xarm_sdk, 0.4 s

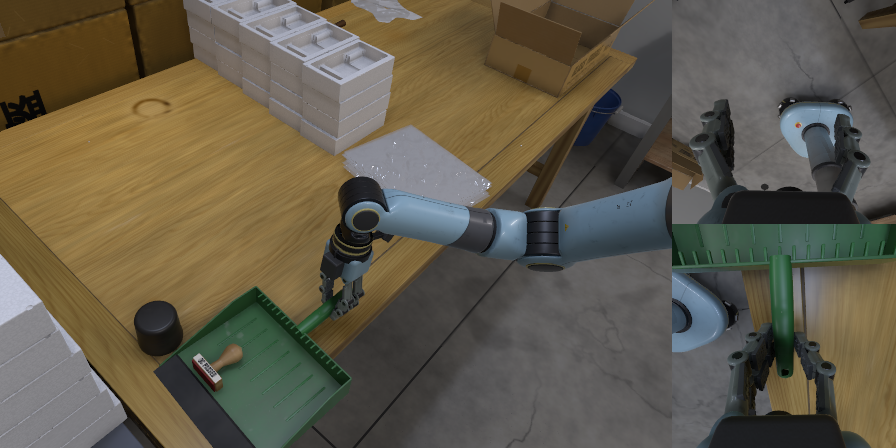R 464 -406 796, 10 9 -99, 65 -76 -1, 22. L 501 241 818, 0 0 -100, 0 -100 0, 104. Camera 570 126 1545, -12 -70 -71, -99 7 10
right.set_servo_cartesian([464.5, -406.3, 796.3, -179.7, -7.5, 40.8])
right.set_gripper_position(182)
left.set_servo_cartesian([501.2, 240.8, 818.1, -180.0, 0.0, 0.0])
left.set_gripper_position(850)

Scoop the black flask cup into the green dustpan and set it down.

right.set_servo_cartesian([441.9, -410.0, 802.1, -180.1, -5.3, 38.8])
right.set_gripper_position(2)
left.set_servo_cartesian([501.3, 240.8, 818.1, -180.0, 0.0, 0.0])
